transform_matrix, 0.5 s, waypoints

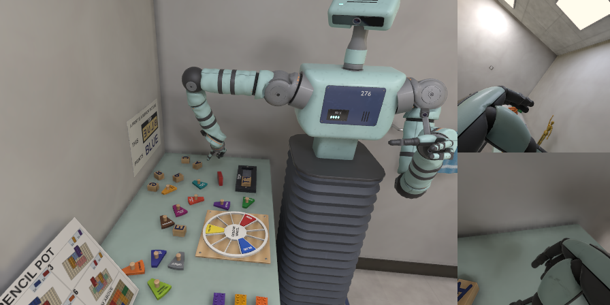R -215 -501 81, -24 -46 -85, -71 68 -17, 37, tips 13 5 105, 13 73 106, 5 37 62. L 456 8 480, 31 -95 4, -92 -31 -24, 81, tips 13 10 103, 18 -89 104, 3 -89 105. Base. Camera 1023 -324 710, -90 -8 -43, -10 99 3
right matrix: -0.656 -0.715 -0.241 -0.215 -0.569 0.679 -0.463 -0.501 0.495 -0.167 -0.853 0.081; gripper: 0.037; thumb: 0.013 0.005 0.105; index: 0.013 0.073 0.106; middle: 0.005 0.037 0.062
left matrix: -0.241 -0.919 0.313 0.456 -0.043 -0.312 -0.949 0.008 0.970 -0.242 0.036 0.480; gripper: 0.081; thumb: 0.013 0.010 0.103; index: 0.018 -0.089 0.104; middle: 0.003 -0.089 0.105
base: 0.000 0.000 0.000

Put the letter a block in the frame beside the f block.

right matrix: -0.365 -0.878 -0.309 -0.233 -0.676 0.478 -0.560 -0.568 0.640 0.004 -0.769 0.056; gripper: 0.038; thumb: 0.013 0.004 0.105; index: 0.013 0.074 0.106
left matrix: -0.241 -0.919 0.313 0.456 -0.042 -0.312 -0.949 0.008 0.970 -0.242 0.036 0.480
